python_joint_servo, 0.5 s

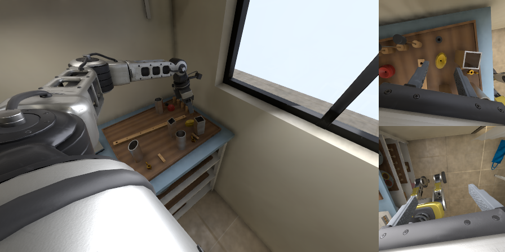R joints -4 131 43 130 -36 86 -124, 249 -205 405, 0 0 -100, 0 -100 0, 110. L joints 77 66 -86 75 -87 68 -24, 511 439 133, 21 -12 -97, -51 -86 0, 55. Torso joints 457. Base. Head 43 44. Camera 100 56 535, 53 49 -69, 68 -73 0
right.servo_j([-0.065, 2.289, 0.752, 2.264, -0.637, 1.509, -2.165])
right.gripper.move(0.110)
left.servo_j([1.342, 1.160, -1.496, 1.309, -1.527, 1.193, -0.417])
left.gripper.move(0.055)
torso.move(0.457)
base.move(0.000, 0.000, 0.000)
head.move(0.751, 0.760)

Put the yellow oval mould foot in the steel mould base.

left.servo_j([1.299, 1.144, -1.503, 1.287, -1.528, 1.145, -0.427])
